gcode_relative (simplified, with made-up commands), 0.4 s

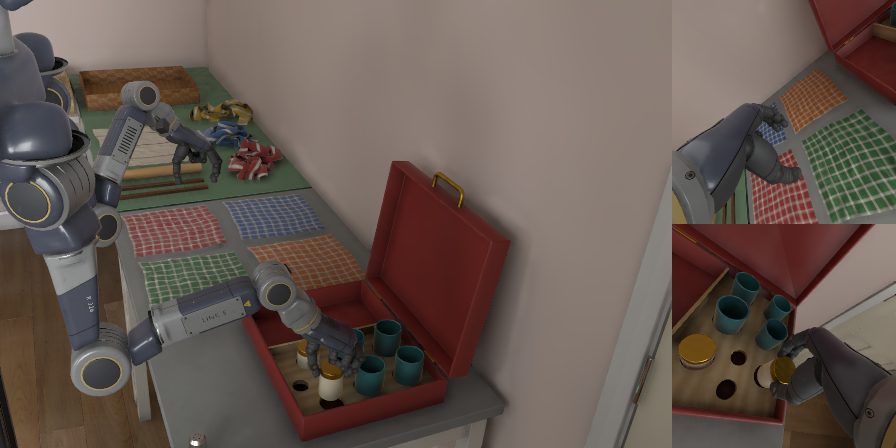R 521 -267 112, 0 0 -100, 98 -20 0, 39, tips 15 18 124, 24 72 125, 6 74 126, -10 42 56, -22 42 51. L 406 328 263, 0 0 -100, -100 0 0, 69, tips 14 -5 124, 24 -88 126, 7 -89 125, -10 -40 66, -21 -39 60. Base. Camera 95 -1173 952, 37 80 -47, 92 -39 5

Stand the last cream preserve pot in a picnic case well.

T1 G91 G1 X2.7 Y-2.3 Z-26.4 A0.0 B0.0 C0.0 S24.7
